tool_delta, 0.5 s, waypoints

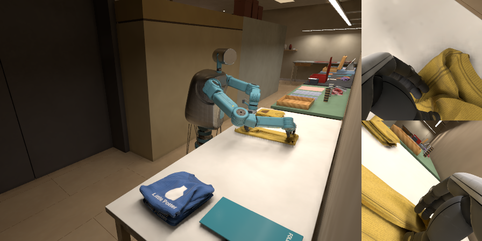R 737 583 1295, 27 92 29, 63 -40 67, 33, tips 15 23 124, 21 71 126, 4 71 125. L 489 569 1413, 24 92 32, 55 -40 73, 34, tips 15 -22 125, 21 -71 126, 4 -71 125. Base. Camera 1413, 0 34 94, 100 1 0

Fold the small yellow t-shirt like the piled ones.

R506480450514497511501t500500501i500500500m500500500 L501500461511502492499t500500500i500500500m500500500 B500500500
